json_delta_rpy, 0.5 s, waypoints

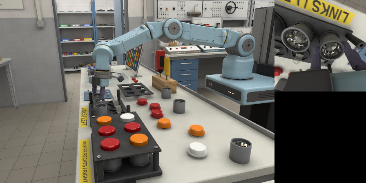R 797 68 58, 13 6 -99, 51 -86 2, 48. Base. Camera 831 952 335, -21 -94 -28, -97 23 -3

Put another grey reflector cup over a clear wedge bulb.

{"arm": {"rotation": {"roll": 0.2, "pitch": 0.0, "yaw": 0.1}, "grip": 0.88}, "base": {"forward": 0.0, "left": -0.2, "turn_left": 0.0}}
